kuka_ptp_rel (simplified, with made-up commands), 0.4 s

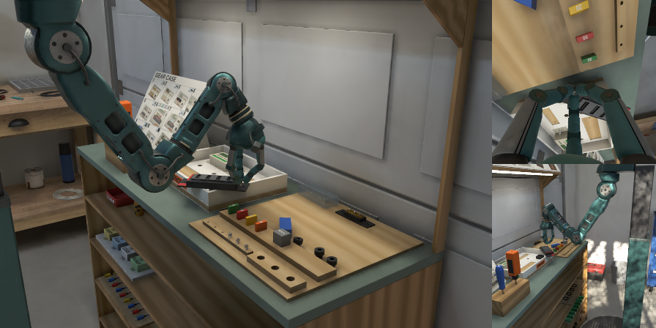R joints 0 25 114 -25 -111 -145, 496 -28 942, -3 11 -99, -65 75 10, 5, tips 0 -10 152, 10 6 152, -9 5 152. Torso joints 666. Base. Camera -194 -1018 1389, 55 77 -32, 81 -58 -1

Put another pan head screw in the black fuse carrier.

PTP_REL {A1 -1.54, A2 5.09, A3 -11.28, A4 1.15, A5 0.68, A6 1.75}
GRIP(0.0)
